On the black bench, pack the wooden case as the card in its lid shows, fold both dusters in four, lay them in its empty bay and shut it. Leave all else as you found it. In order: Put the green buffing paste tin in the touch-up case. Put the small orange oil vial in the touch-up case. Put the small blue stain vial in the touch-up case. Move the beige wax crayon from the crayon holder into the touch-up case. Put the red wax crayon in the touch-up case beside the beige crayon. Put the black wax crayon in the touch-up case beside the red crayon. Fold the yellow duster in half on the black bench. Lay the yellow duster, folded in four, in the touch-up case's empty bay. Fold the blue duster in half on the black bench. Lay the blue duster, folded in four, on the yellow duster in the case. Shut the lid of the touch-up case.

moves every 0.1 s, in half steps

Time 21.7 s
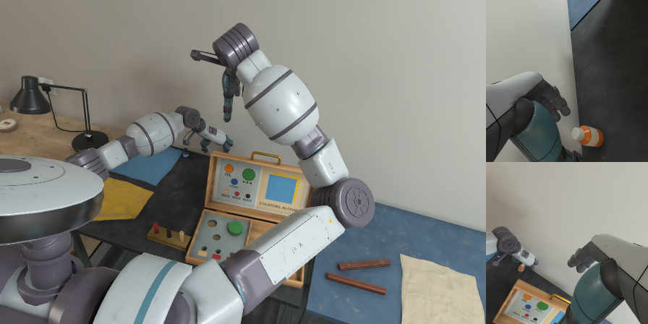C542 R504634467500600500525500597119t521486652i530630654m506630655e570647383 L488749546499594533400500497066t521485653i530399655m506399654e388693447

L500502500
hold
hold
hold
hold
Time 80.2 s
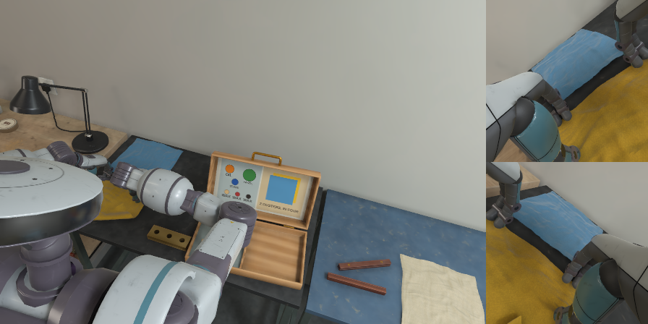C542 R413768491500600500519500598042t521526653i530589655m506589654e510706410 L366768507500600500455500411044t521475653i530410654m506411654e281696399

Rt500505500i500494500m500495500 Lm500504500
Rt500505500i500494500m500495500 Lt501496500i500504500m500504500
Rt500505500i500493500m500495500 Lt501496500i500504500m500504500
Rt500505500i500493500m500495500 Lt500495500i500504500m500504500
R500508502t500506500i500493500m500495500 Li500504500m500504500
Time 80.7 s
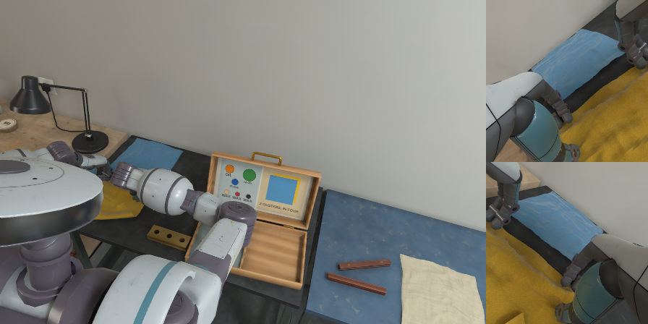C542 R413768491500600500519500598029t521532654i530580655m506581654e510706410 L366768507500600500455499411035t521472653i530416655m506417654e281696399

Ri500493499m500495500 Lt500495500i500505500m500504500
Rt500506499i500492499m500495500 Lt501495500i500505500m500504500
Rt501506499i500493499m500495500 Lt501494500i500505500m500504500
Rt501506500i500495500m500495500 Lt501494500i500505500m500504500
Ri500495500m500495500 Lt500494500i500505500m499504500
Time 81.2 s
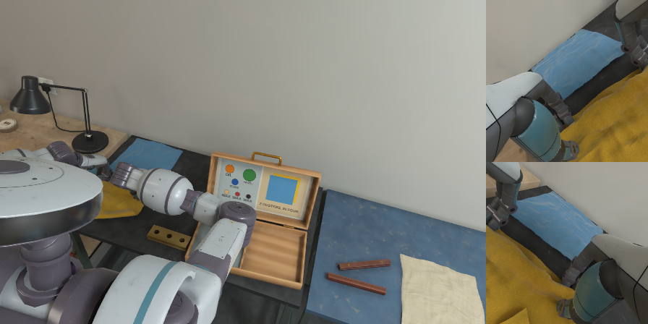C542 R412768491500600500519500598013t521539653i530571655m506573654e510706410 L366768507500600500455500411024t521467653i530423655m506423654e281696399

Rt500504500i500495500m500495500 Lt500494500i500505500m499504500
R502510502t500506500i500495500m500495500 L498508500t500494500i500506500m500504501
R502510502t500506500i500494500m500495500 Lt500493500i499506500m500505501
Rt500506500i500494500m500495500 Lt500493500i499506500m500505500
Rt500507500i500495499m500495500 L500510502t500493499i500507499m500506499
